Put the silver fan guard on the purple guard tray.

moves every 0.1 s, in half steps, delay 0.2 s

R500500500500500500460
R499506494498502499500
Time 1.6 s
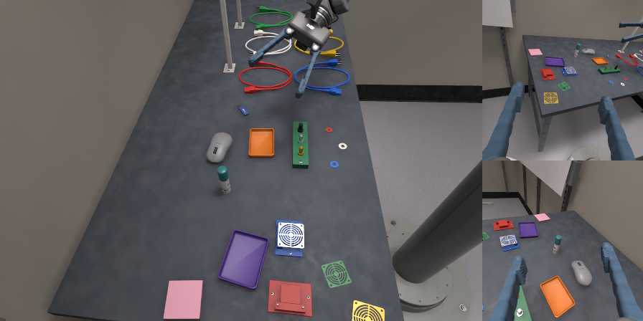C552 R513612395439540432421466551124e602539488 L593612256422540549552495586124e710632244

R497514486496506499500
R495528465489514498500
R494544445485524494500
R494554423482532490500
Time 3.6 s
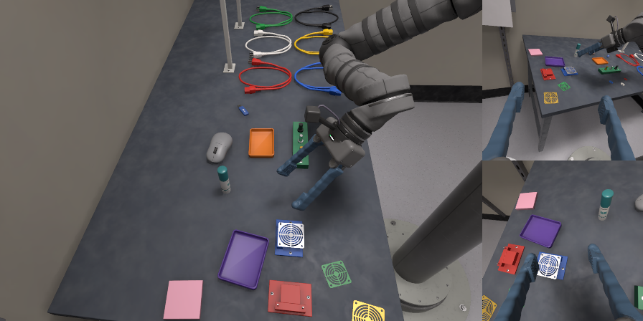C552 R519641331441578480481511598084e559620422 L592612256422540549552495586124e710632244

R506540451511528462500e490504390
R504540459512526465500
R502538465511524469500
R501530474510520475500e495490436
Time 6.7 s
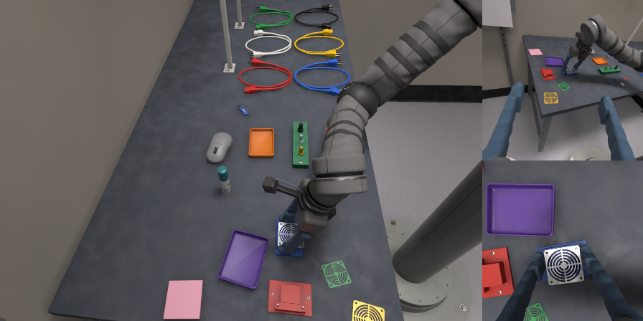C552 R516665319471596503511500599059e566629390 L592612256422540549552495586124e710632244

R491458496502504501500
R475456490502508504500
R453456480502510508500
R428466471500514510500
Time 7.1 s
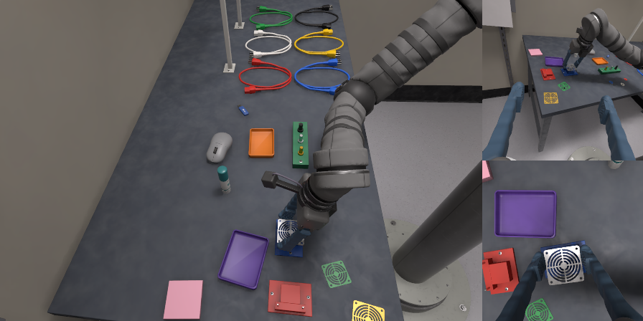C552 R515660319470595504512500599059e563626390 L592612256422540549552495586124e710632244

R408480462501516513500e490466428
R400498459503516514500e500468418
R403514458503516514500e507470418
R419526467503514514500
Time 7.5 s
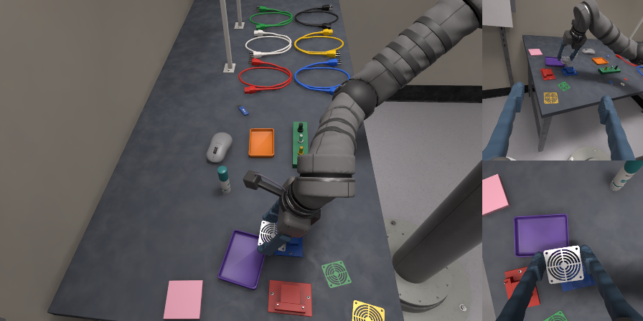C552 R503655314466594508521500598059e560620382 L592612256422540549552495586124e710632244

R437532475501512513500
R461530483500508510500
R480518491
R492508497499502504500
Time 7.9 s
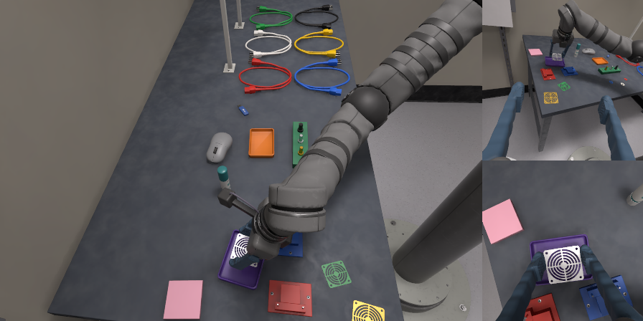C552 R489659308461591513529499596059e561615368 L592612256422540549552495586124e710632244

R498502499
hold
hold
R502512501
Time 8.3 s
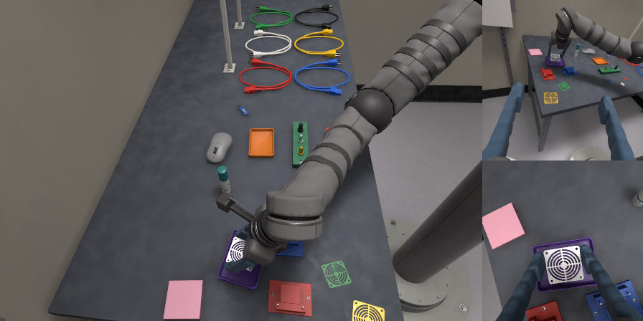C552 R488660307459590513530500595059e563615366 L592612256422540549552495586124e710632244

R502524501
R502532501501500503500
R500530500
R502524501
R500516500
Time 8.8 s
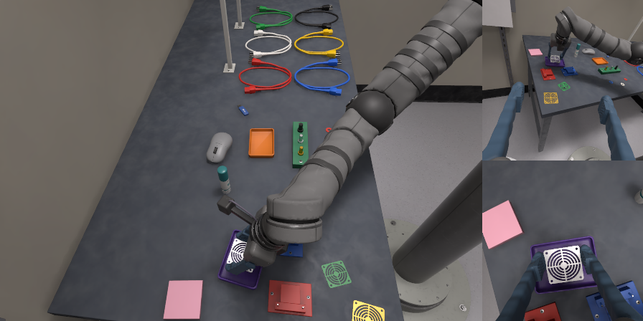C552 R488663307459590513530500595059e564616365 L592612256422540549552495586124e710632244

R500508500
hold
hold
hold
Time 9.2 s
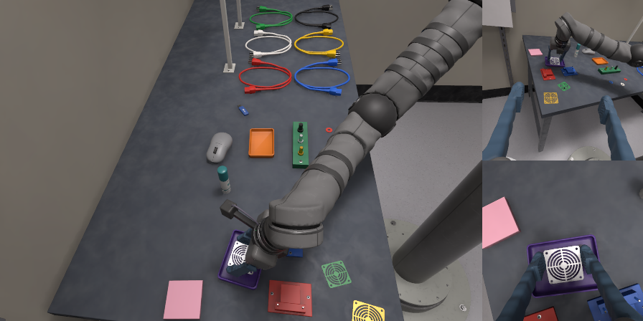C552 R488667307458590513530500595059e565618365 L593612256422540549552495586124e710632244

R500500500500500500513
hold
hold
hold
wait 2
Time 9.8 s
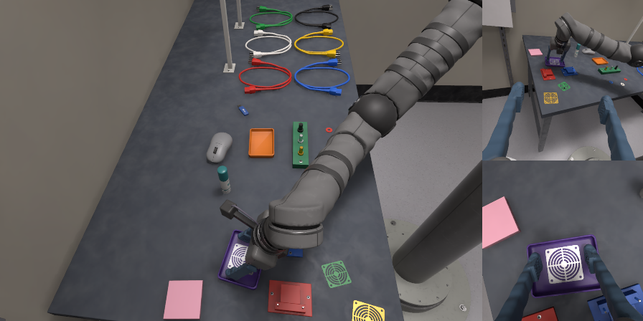C552 R488667307458590513530500595072e565618365 L593612256422540549552495586124e710632244

R500494500
R500486500
R503468499
R506450499e480484508
R512428496e473476511
R522408493e468468512
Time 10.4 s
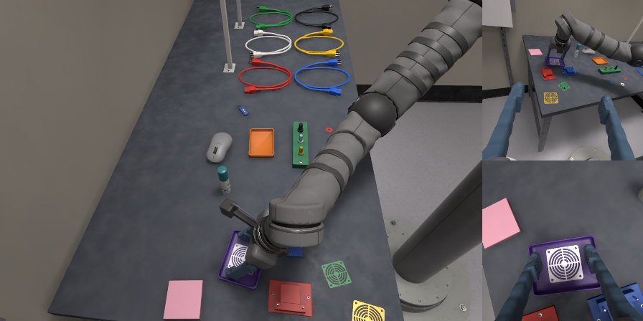C552 R488664307458590513530500595072e564617366 L592612256422540549552495586124e710632244

R531396490e464460510
R535390487e460452509
R534400489501500498500
R530418491
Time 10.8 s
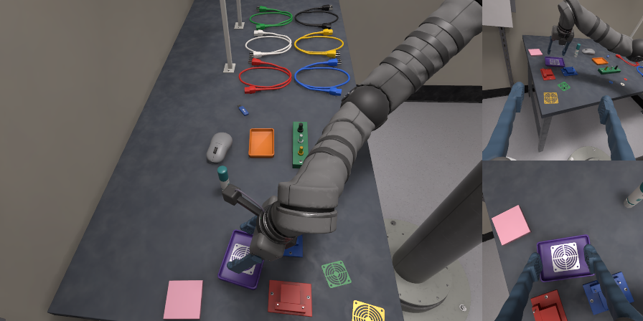C552 R491650306457590513530501595072e560613368 L593612256422540549552495586124e710632244

R522446493
R512472496
hold
hold
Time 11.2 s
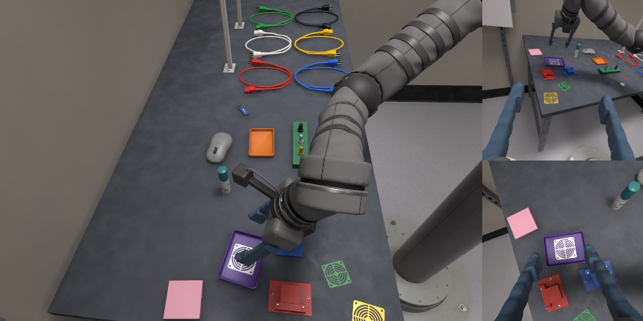C552 R497635305458590513530500595072e554605369 L593612256422540549552495586124e710632244

hold
hold
hold
hold
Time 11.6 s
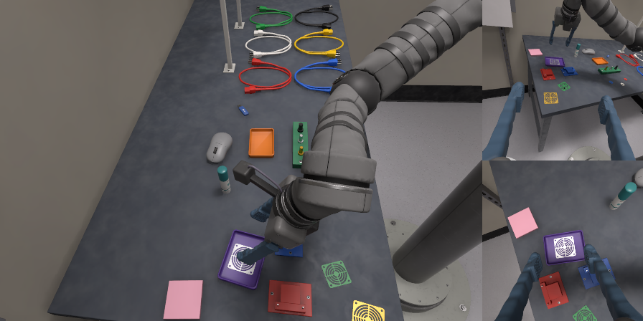C552 R497634305458590513530500595072e554605369 L592612256422540549552495586124e710632244

hold
hold
hold
hold
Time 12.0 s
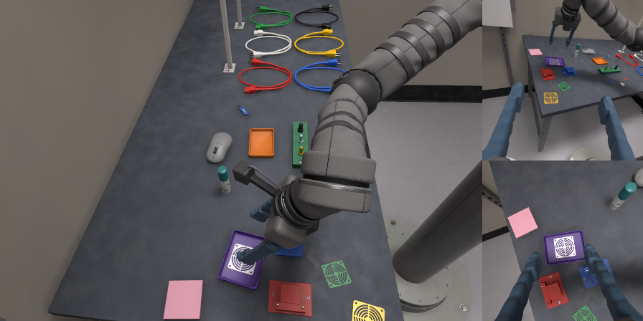C552 R497634305458590513530500595072e554605369 L593612256422540549552495586124e710632244

hold
hold
hold
hold
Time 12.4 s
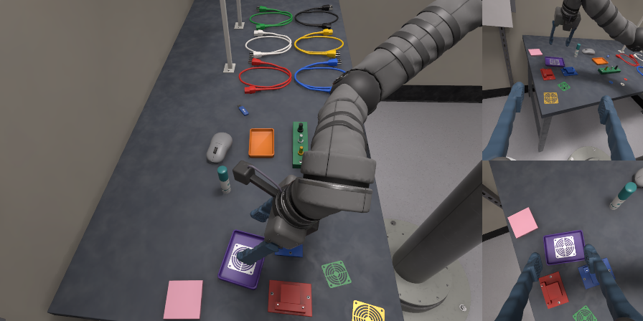C552 R497634305458590513530500595072e554605369 L593612256422540549552495586124e710632244

done
